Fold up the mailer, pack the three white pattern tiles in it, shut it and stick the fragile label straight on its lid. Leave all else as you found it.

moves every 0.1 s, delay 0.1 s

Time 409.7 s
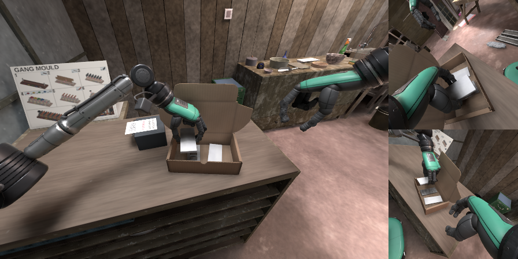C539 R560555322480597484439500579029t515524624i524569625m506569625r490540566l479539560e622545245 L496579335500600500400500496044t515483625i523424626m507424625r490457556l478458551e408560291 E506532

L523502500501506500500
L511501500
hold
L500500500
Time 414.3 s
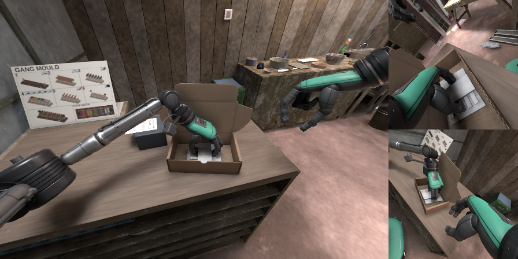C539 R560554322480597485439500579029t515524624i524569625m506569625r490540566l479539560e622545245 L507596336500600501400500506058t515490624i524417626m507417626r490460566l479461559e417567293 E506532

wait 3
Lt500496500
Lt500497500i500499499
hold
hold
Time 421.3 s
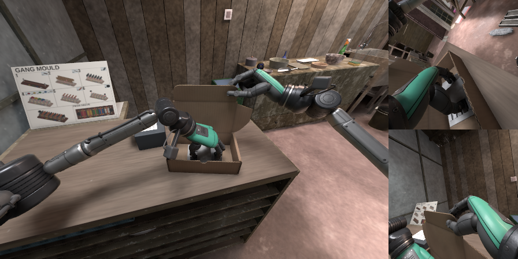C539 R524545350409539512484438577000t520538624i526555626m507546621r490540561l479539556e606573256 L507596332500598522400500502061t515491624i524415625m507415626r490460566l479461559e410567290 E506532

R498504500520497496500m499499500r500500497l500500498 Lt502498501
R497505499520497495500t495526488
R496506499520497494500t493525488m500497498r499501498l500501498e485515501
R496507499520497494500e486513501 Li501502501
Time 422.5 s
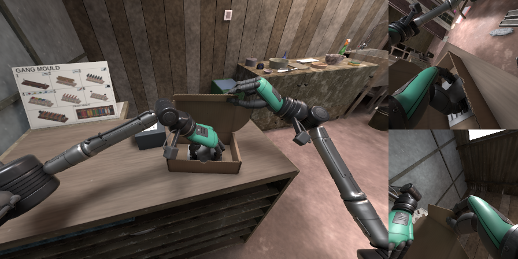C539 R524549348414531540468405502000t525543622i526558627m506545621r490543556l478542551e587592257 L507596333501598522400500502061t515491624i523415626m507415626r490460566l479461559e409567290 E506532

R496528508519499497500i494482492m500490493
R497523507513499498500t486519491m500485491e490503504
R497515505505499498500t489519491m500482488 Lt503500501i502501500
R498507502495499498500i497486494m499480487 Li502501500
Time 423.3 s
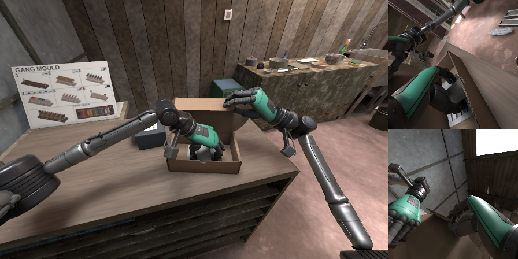C539 R524555348414525543467406489000t513538623i523552625m507552624r490543556l478542551e583594256 L507596332500598522400500502061t514491625i524415625m507415626r490460566l479461559e410567290 E506532

R499494497478500500500t497520492i497491497m498483490
R499494498478499500500t498509497i499496499m499491496
R500495499478499500500t501500500i500501500m501501500e525483498
R500496499478500500500t500499500m501502500
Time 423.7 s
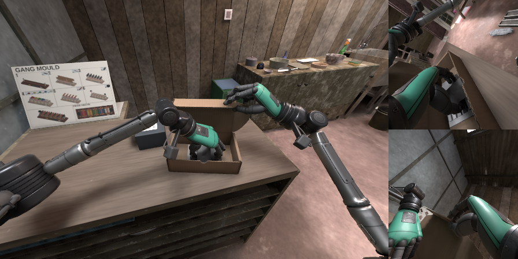C539 R523552345413536534468407517000t513537624i523552625m506552624r490543556l478542551e590591254 L507596332500598522400500502061t514491624i524415625m507415626r490460566l479461559e410567290 E506532

R499496499478500500500t500499500i500502500m501503500 Lt504500500i501500501
R500495500479500501500t499498500i500502500m500502500
R500496500479500501500t500497500i500504500m500504500
R506497501479500501500t500491500i500509499m500511500r500498504l501498502
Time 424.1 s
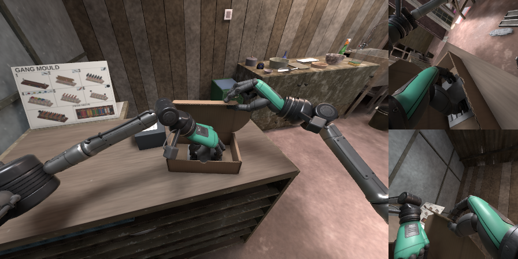C539 R523550343413544521468416544004t514535624i524555625m507555624r490543556l478542551e600584253 L507596332501598522400500502061t515492624i524415625m507415626r490460566l479461559e410567289 E506532

R515497501480500502500t501488501i500514500m500514501l501498505
R524498502480501502500t501492500i500512500r500498507l500499504 Li500501500
R528499503480501501500t501501500i500502500m500501500r500499504l500499502 Lt504501501
R527500503481502501500t501498500i500503500m500503500r500500504l500500502e518479493
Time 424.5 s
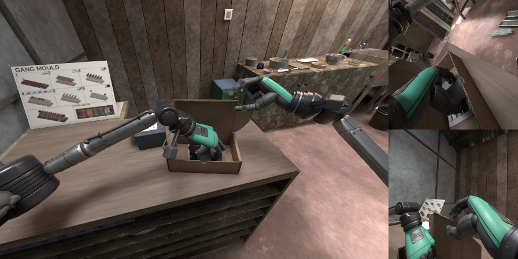C539 R528549342412547507470432567029t514524624i524568625m507568625r490541560l478540555e607576252 L507596332501598522400501502061t515492624i524415626m507415626r490460566l479461559e410567289 E506532

R524501504483505502500t500494500i500506500m500506500r500500502
R518502505485510501500r500500502l500500502
R513503506487514500500t500496500r500500502l500500502 Lt505500501i500500501
R510503506489517500500
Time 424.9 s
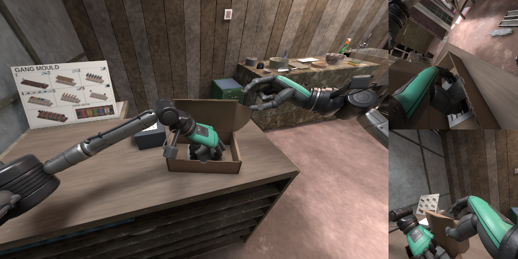C539 R538549343411546502477451584038t515520624i524573625m507573625r490541564l478540557e614568248 L507596332501598522400500502062t515492624i524415625m507415626r490460566l479461559e410567289 E506532

R509503506489517500500r500499501l501500502
R509503506489517500500 Li500499500
R509504506489517500500
R509504506489517500500
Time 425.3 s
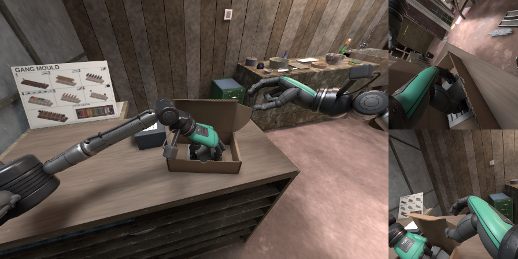C539 R542550345414548516498466594040t515519624i524574625m507574625r490540566l479539559e620558242 L507596332501598522400500502061t515492625i524415626m507415626r490460566l479461559e410567290 E506532

R509503506489517501500
R508503506489517501500 Li500499500
R508504507488517500500
R509503508488517500500
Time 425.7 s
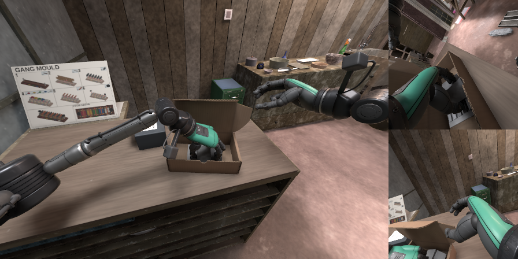C539 R546552347419551529522481596040t515519624i524574625m507574625r490540566l479539560e623551239 L507596332501598522400500502061t515491625i524415626m507415626r490460566l479461559e410567290 E506532

R509503508489518500500 Lt506501500
R509505508490518500500
R509509509490518499500 Li501499500
R509517512491518497500
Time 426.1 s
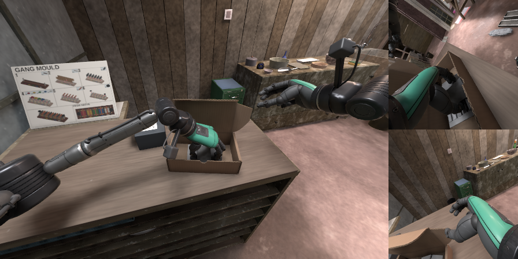C539 R550553350428557540545495589040t515519624i524574625m507574625r490540566l479539560e622552242 L507596332501598522400500503061t515492624i523415625m507415626r490460566l479461559e410567290 E506532

R509525515492518494500
R505529515494515493500e489509520
R498527512495512494500e489508519 Li500499500
R495519507496508496500
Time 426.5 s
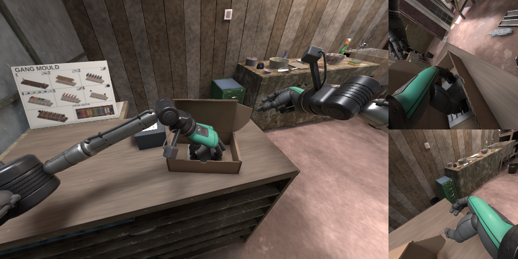C539 R554562355443566549566500575040t515519624i524574625m507574625r490540566l479539560e618556249 L507596332501598522400500502061t515492624i524415625m507415626r490460566l479461559e410567289 E506532

R497510504
R499504502499501499500
R500502502
hold
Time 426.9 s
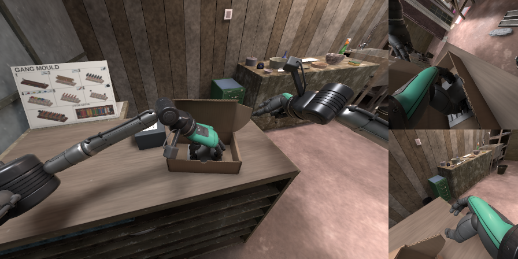C539 R554567357449569551571500570040t515519624i524574625m507574625r490540566l479539560e616557253 L507596332500598522400500502061t515492624i524415625m507415626r490460566l479461559e410567290 E506532

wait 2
Lt506501500
R498501501
R494501500500500500500
R490501496
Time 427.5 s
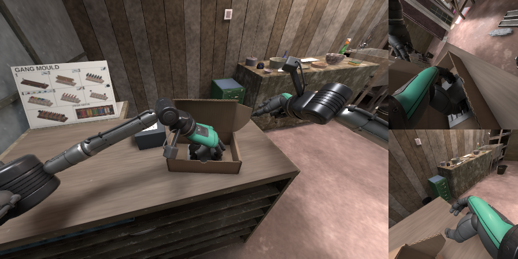C539 R553567357449569551571500570040t515519624i524574625m507574625r490540566l479539560e616557253 L507596332501598522400500503062t515492624i524415625m507415626r490460566l479461559e410567289 E506532

R489501490
R490501485500500500500
R487502483 Lt506500501i500499501
R483502484t502494501
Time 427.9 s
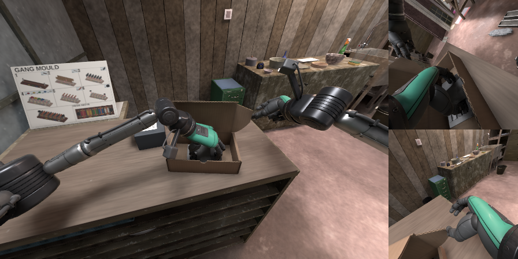C539 R549567351450569552571499570034t513525623i524574625m507574625r490540566l479539560e615558253 L507596332501598522400500503062t515493624i524415625m507415626r490460566l479461559e409567289 E506532

R478502487t503491501
R475502491500498500500t504488502
R478502497501495501500t504490501
R483501501502491503500t504493501 Lt506499501i500498500
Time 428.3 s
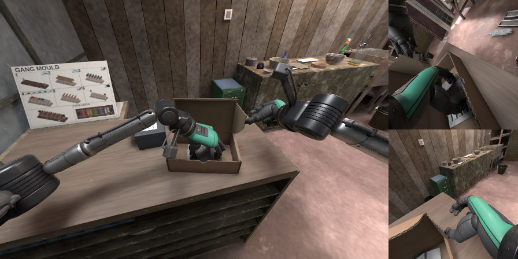C539 R542567346449569551570499572040t514520624i524574625m507574625r490540566l479539560e615559254 L507596332501598522400500503061t515492624i524415626m507415626r490460566l479461559e410567289 E506532

R487500505503486504500
R489499507503483505500
R490499508503481506500
R491499507503481506500t502498500e506494491 Li501499500
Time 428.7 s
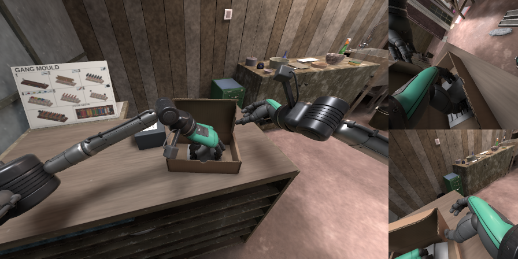C539 R536566347435564542554500584043t515516625i524574625m507574625r490540566l479539560e615560252 L507596332500598522400500502062t515492625i523414626m507415626r490460566l479461559e410567290 E506532

R492499507503482506500t502499500e505493494
R492498507502483507500t502500500
R492499507502483507500t502501500 Lt506500500i501500500
R492499507502483507500t501504500i500497500m500496500
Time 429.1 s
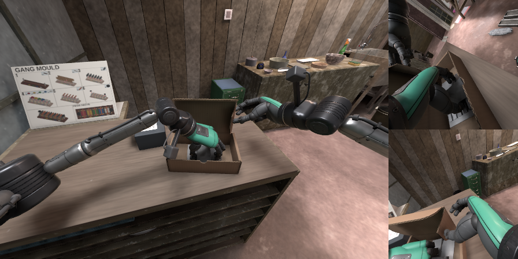C539 R532565348421556524530500595043t515516625i524574625m507574625r490540566l479539560e617557249 L507596332500598522400499502062t515492625i524414626m507415626r490460566l479461559e410567290 E506532

R492499506502484507500t500506500i500496500m500495500
R493499505501487506500i500496500m500495500
R494500504501491505500t501505500i500496500m500495500
R494500503500494504500t501505500i500496500m500495500 Li500501500
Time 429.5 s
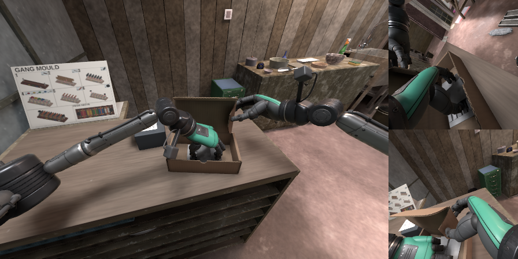C539 R529564349413548508509499600034t514520625i524570625m507569625r490540566l479539560e616558251 L507596332500598522400500502062t515492624i524414625m507415626r490460566l479461559e410567290 E506532

R494501502500496503500t501505500i500496500m500495500
R494501502500496503500t501501500i500496500m499500500 Lt506499500
R494501502500497503500t502509498i499497499m499497498
R495501503500497502500t504520495i499493498m499492497r500500498l500500497
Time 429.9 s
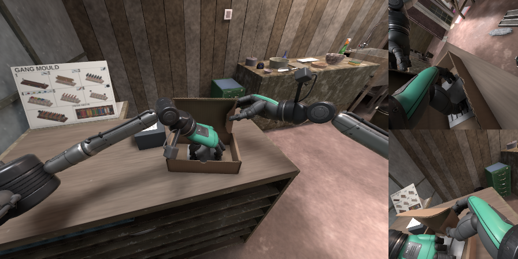C539 R526564349410543502502499600028t513523625i524566625m506566625r490540566l479539560e615560253 L507596332500598522400500502063t515492624i524414625m507415626r490460566l479461559e410567290 E506532

R496501504t504516497i499495499m500493498r500500497
R497501504499498500500t502512497i499494499m500493498r500500497
R497501504t501508498i499493498m500493498r500500497l500500498 Lt506498501
R498501504500499500500t500509497i499493498m500492498r500500497l500500498
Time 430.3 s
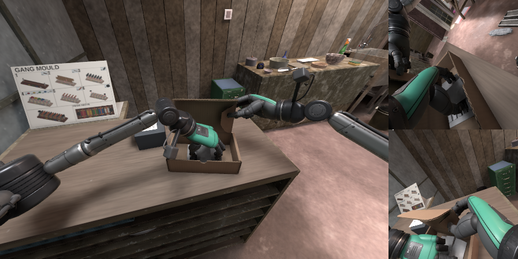C539 R525564349409542499499499600011t515535622i523561624m506560623r491540563l479539557e614562254 L507596332500598522400500502063t515492624i524414625m507415626r490460566l479461559e410567289 E506532

R498501504500499500500t500510497i500494498r500500497l501501498 Li501502501
R498501503t501512496i500495499m500494499r500501497l501501498
R498501503500499500500l500501498
Rt500511496i499496499m500495498r499501498l500500498 Li500502500
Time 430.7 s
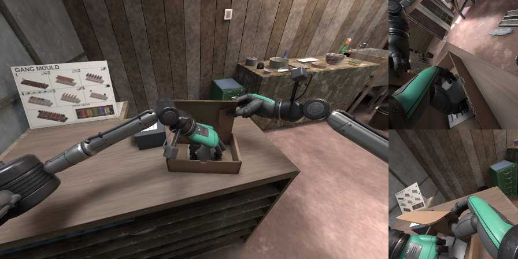C539 R525564350409542498498499600002t515538622i523556623m506555623r491540559l479540554e613562255 L507596332500598522400500502062t515492624i524414626m507415626r490460566l479461559e410567289 E506532

R499501502t500513496i499495499m500494498r499501498l500500498
Rt501515494i499494498m499493497l500501498
Rt501516494i499493498m499492497r500501499
Rt501518493i499492497m499491496r500501499
R499501502499500500500t501519492r500501499 L497513501t502499500i500501500
R499503502t501521492i499491497m500489496r500501499 L497510501t501494500i500503500m500503499r500500499
R499504501499502500500 L497505501t501488500i500506500m499506499r500500497l500500498
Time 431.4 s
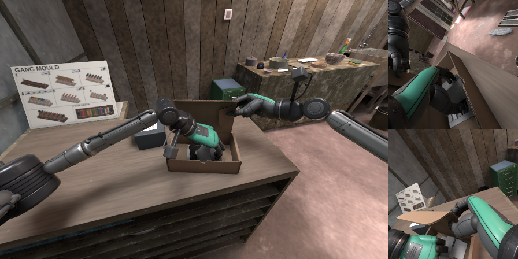C539 R525564350409542498497499600001t514538622i523555623m506554623r490542556l478542551e612562256 L507596332500598522400500502062t515492624i524414625m507415626r490460566l479461559e410567289 E506532

R498505500500505500500t501520492m499490496 L497496502t501484499i500509500m499508499l501500497
R498506499500509499500t500522490i498491496m498489494 L496485501499499500500t502481498i500512500m500508499r500500497
R498506497499513499500 L492473498500498500500t501480496i499514499m500511498r500500497l501499497
R497506496499515499500 L486467493500496499500t501482496i499513498m500512498r500500497
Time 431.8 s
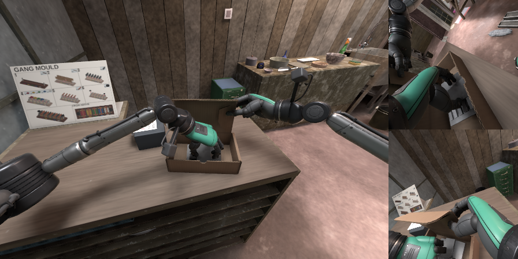C539 R525564350409542504504499600001t515539623i523555624m506554624r490542556l478542551e614561253 L506594332500598521400499502039t516477623i523422625m506424624r490460563l479461557e409566289 E506532

R496507495499517500500t500521491 L477468489499493498500t499509502i501500500m500499502r500500504l500500504
R496507496499518500500e499510495 L467473487497491497500r499499504
R496507497499518500500e495514498 L459481485496488496500t499515503i501494501
R495507498499518499500t500519492m499485492 L454488484495486494500r500500501l500500501
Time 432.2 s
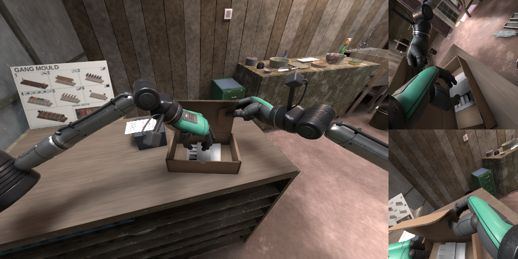C539 R525564349413542525527499596001t514540622i523555624m507556625r490542556l478542551e615561251 L497581328501598520400502493032t515475624i524428625m506428625r490460565l479461559e401561286 E506532

R495507498499518500500 L453492484493485493500
R496507498499517500500 L456494486492485493500
R497508499499513500500 L464495492491485493500
R498509500499509500500t499517493m495483491 L471496499490486493500
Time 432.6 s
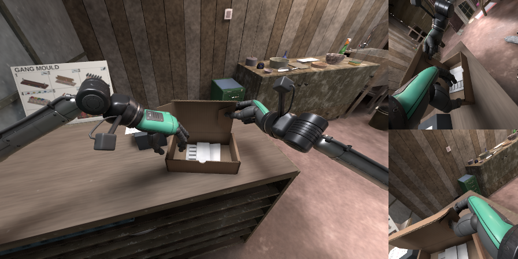C539 R525564349422542546550499587001t514541622i523555624m510557625r490542556l478542551e612568251 L479577321506599512405510471039t515480624i524426625m506426626r490460566l479461560e384556269 E506532

R499510501499505500500m495482490 L476497504488487492500
R499511502 L479497507487487491500
R499511502498502499500 L481497508487487491500
Rt505520491m504484492 L482497509488487491500
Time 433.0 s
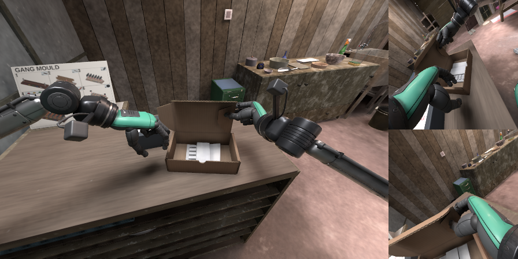C539 R525564349425541552556498583001t513541622i523556624m501559626r490542556l478542551e610571252 L469575321517599499414514452039t515481624i524426625m506426626r490460566l479461560e376549259 E506532

L483497510488487492500
L485497512489487492500
R500511502 L489497516490486491500
L492497519491485491500
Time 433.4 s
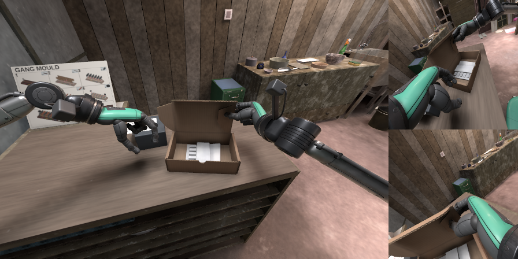C539 R524564349426541553557498582001t514542621i523557624m504559627r490542556l478542551e610571253 L462573324530594487426514434039t515481624i524426625m506426626r490460566l479461560e374545254 E506532

L494496520492485491500
L495496521492484491500
L495496521492484491500
L496497521492484491500
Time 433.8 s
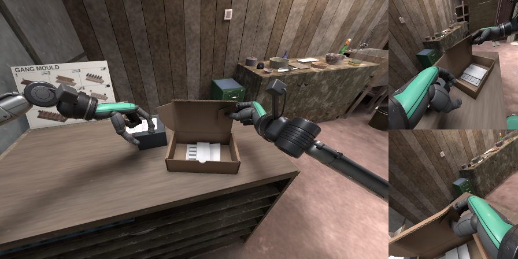C539 R525564349426541553557498582001t515542621i523557624m505559627r490542556l478542551e610571253 L460571331546587484445514418039t515481624i524426625m506426626r490460566l479461560e374545253 E506532

L495497521492485491500
L495496521492485491500
L495496521493484491500
L497497520494483492500
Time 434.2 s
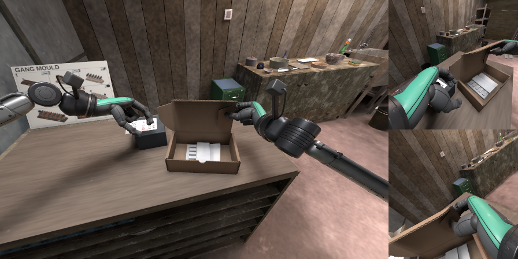C539 R525564349426542553557498582001t515542621i523557624m505559627r490542556l478542551e610571253 L458569339560579486466509406039t515481624i524426625m506426626r490460566l479461560e374547254 E506532

L498499520495482495500
L499500520497482497500
L500501519499481498500
L501502519500480498500
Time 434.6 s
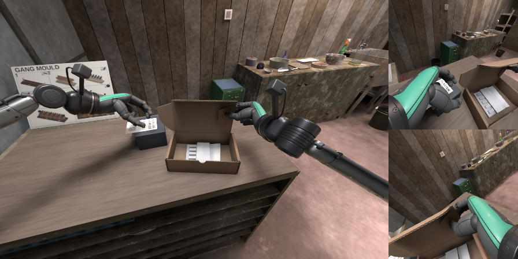C539 R525564349426542553557498582001t515542621i523557624m505559627r490542556l478542551e610571253 L458568348569573497491504401039t515481624i524426625m506426626r490460566l479461560e375547255 E506532

L502502518500480499500e503502507
L502502518500480499500
L502501516500480499500
L502502514500480498500
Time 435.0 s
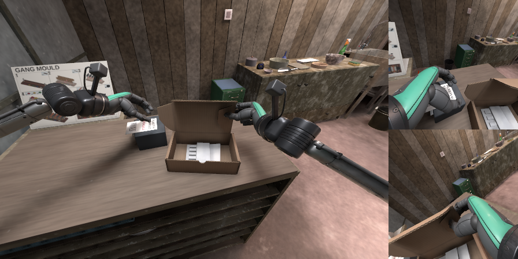C539 R525565349426542553557498582001t515542621i523557624m505559627r490542556l478542551e610571253 L458568355568571516519504402039t515481624i524426625m506426626r490460566l479461560e376549258 E506532

L502501510501480498500
L503501508501480498500
L503501506501481498500
L503501506500483498500
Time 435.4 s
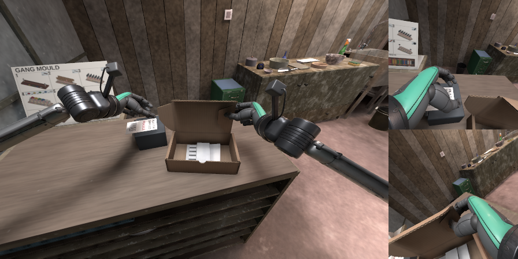C539 R525565349426542553557498582001t515542621i523557624m505559627r490542556l478542551e610571253 L459569360563569535546504411039t515481624i524426625m506426626r490460566l479461560e379554263 E506532

L502501504500487498500
L502500504500492499500
L501501503500496500500
hold
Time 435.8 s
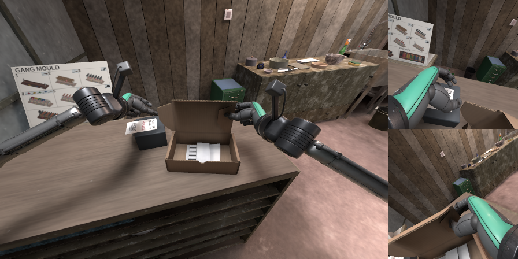C539 R525565349426542553557498582001t515542621i523557624m505559627r490542556l478542551e610571253 L459568362557567547562503421039t515481624i524426625m506426626r490460566l479461560e383558268 E506532

hold
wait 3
L500501503
hold
hold
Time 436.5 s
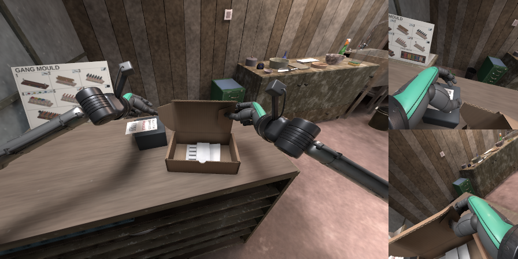C539 R525565349426542553557498582001t515542621i523557624m505559627r490542556l478542551e610571253 L460569362556568548563503422039t515481624i524426625m506426626r490460566l479461560e384559268 E506532

Rt502518492i498489496m501483491
hold
L501501501
Rm497482489 L503501500
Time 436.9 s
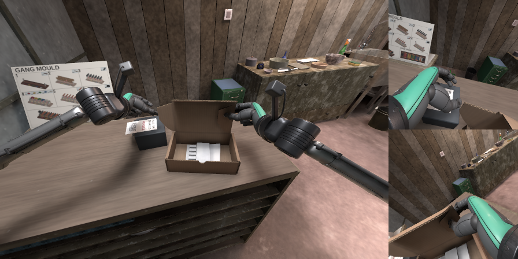C539 R525565349426542553557498582001t516542621i524557625m509559626r490542556l478542551e610571252 L460569362556568548563503422039t515481624i524426625m506426626r490460566l479461560e384559268 E506532

L505501497499501500500
L506501490
Rm495481489 L507501483
L511502480
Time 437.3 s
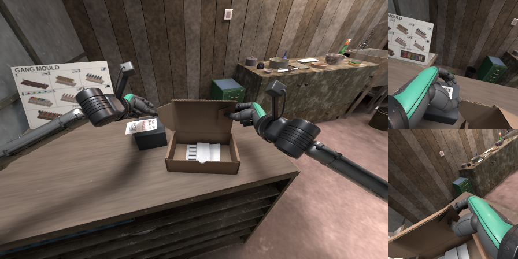C539 R525565349426542552557498582001t517542621i524557625m510559626r490542556l478542551e610571252 L461569359556568547562503422036t514477624i524426625m506426626r490460566l479461560e384559268 E506532

L515502482t501506501
R499510502498501500500m502484492 L519502485t502508501
R499510502498499500500 L522502489500502499500t503510501
R500509502498495500500 L519501495501506498500e502501503
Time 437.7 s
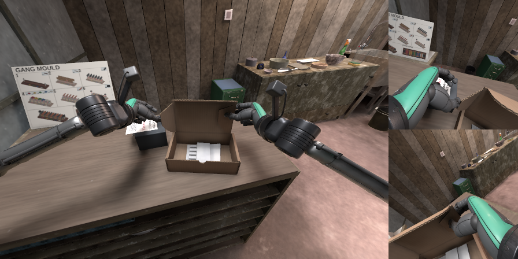C539 R525565349425541552557498582001t516542621i523557625m506560626r490542556l478542551e610571252 L467569352557568547562503421037t513479624i524426625m506426626r490460566l479461560e384560268 E506532

R500507503498491500500t500517493m498482491 L516501499502511497500t503506500
R500505503498487499500m497481490 L512500503502515496500
R501504503498485499500 L511500504503517495500t503504501
R501504503498484500500m503486493 L510499505503518495500
